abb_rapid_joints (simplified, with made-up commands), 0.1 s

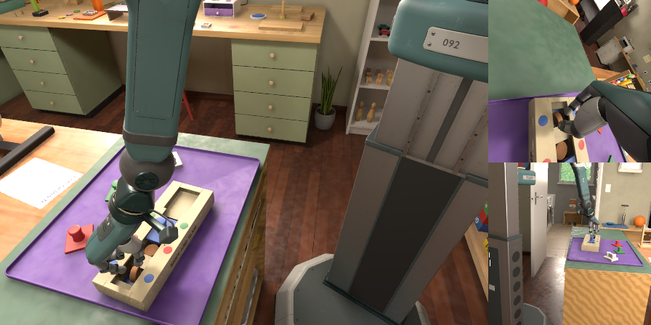R joints 41 78 86 -13 -13, 485 -363 64, -18 -2 -98, 85 -51 -14, 6, tips 15 32 124, 15 62 125, 7 43 74. Torso joints 877. Base. Camera 597 4 568, -60 -48 -64, -61 80 -2
MoveAbsJ [41.3,77.7,85.8,-12.8,-12.9], v10, fine, tool0;
g_MoveTo 5.9;
Set_thumb [15.0,31.8,124.1];
Set_index [15.5,62.0,125.3];
Set_middle [6.5,43.4,74.4];
Set_torso [876.9];
Set_base [0.0,0.0,0.0];

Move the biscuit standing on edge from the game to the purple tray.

MoveAbsJ [41.1,77.7,85.7,-12.5,-14.0], v20, fine, tool0;
g_MoveTo 5.7;
Set_thumb [15.2,31.9,124.4];
Set_index [15.3,62.1,125.3];
Set_middle [6.5,43.3,74.4];
